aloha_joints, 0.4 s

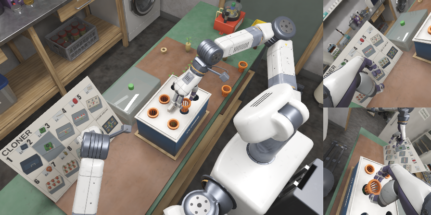R joints 118 50 -94 125 119 -57 -7, 382 -66 229, 0 0 -100, 17 99 0, 41, tips 15 18 124, 23 74 125, 6 74 125, -10 42 56, -22 41 51. L joints 77 72 -49 124 82 -87 35, 469 289 218, -2 1 -100, -97 24 3, 28, tips 15 -25 125, 23 -69 125, 7 -68 125, -10 -40 66, -21 -39 59. Torso joints 645. Base. Camera 37 406 1022, 41 -40 -82, -71 -71 -1
[1.346, 1.257, -0.854, 2.158, 1.423, -1.527, 0.611, 0.30, 0.015, -0.025, 0.125, 0.023, -0.069, 0.125, 0.007, -0.068, 0.125, -0.010, -0.040, 0.066, -0.021, -0.039, 0.059, 2.060, 0.876, -1.648, 2.173, 2.069, -1.000, -0.118, 0.43, 0.015, 0.018, 0.124, 0.023, 0.074, 0.125, 0.006, 0.074, 0.125, -0.010, 0.042, 0.056, -0.022, 0.041, 0.051, 0.645, 0.000, 0.000, 0.000]

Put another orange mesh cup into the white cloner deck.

[1.347, 1.256, -0.854, 2.158, 1.423, -1.527, 0.611, 0.29, 0.015, -0.025, 0.125, 0.023, -0.068, 0.125, 0.007, -0.069, 0.125, -0.010, -0.040, 0.066, -0.021, -0.039, 0.060, 2.013, 0.884, -1.679, 2.210, 1.998, -0.953, -0.104, 0.28, 0.015, 0.026, 0.123, 0.023, 0.070, 0.124, 0.006, 0.070, 0.124, -0.011, 0.042, 0.056, -0.021, 0.041, 0.051, 0.645, 0.000, 0.000, 0.000]
